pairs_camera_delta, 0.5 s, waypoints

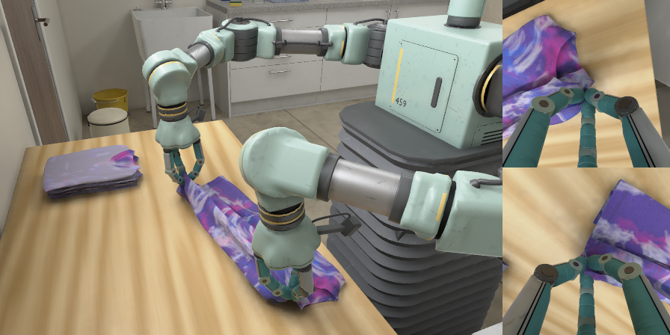R -152 20 902, 6 85 52, 54 41 -74, 1, tips 0 -5 147, 8 5 146, -9 6 146. L 63 186 604, 15 82 56, 53 41 -74, 0, tips 0 6 148, 8 -7 147, -7 -1 146. Base. Camera 509, 0 -87 -49

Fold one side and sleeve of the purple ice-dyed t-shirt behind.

R: position x=-18 y=+17 z=-3 rotation rx=+0.8 ry=+0.4 rz=-0.7 grip=+22 thumb thumb_x=+0 thumb_y=+23 thumb_z=-15 index index_x=-26 index_y=-16 index_z=-21 middle middle_x=+27 middle_y=-16 middle_z=-21 | L: position x=-17 y=+17 z=-3 rotation rx=+1.4 ry=+1.3 rz=-2.2 grip=+25 thumb thumb_x=+0 thumb_y=-24 thumb_z=-16 index index_x=-27 index_y=+18 index_z=-22 middle middle_x=+26 middle_y=+12 middle_z=-20
